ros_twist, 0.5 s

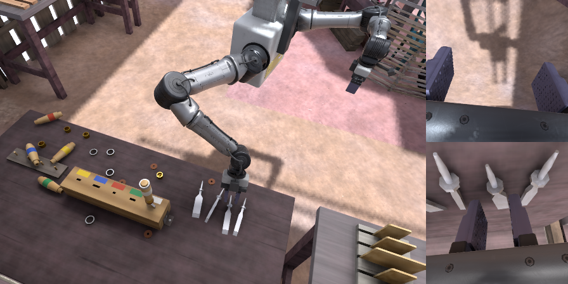R 243 -657 53, 18 -47 -87, 93 36 0, 29. L 449 3 265, 0 0 -100, 0 -100 0, 94. Base. Camera 381 -1112 983, -29 54 -79, 84 53 6

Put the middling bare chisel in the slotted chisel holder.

right_twist: {linear: {x: 0.013, y: -0.033, z: -0.058}, angular: {x: 0.00, y: 0.00, z: 0.00}}
right_gripper: {position: 0.029}
left_twist: {linear: {x: 0.000, y: 0.000, z: 0.000}, angular: {x: 0.00, y: 0.00, z: 0.00}}
left_gripper: {position: 0.094}
cmd_vel: {linear: {x: 0.000, y: 0.000}, angular: {z: 0.000}}
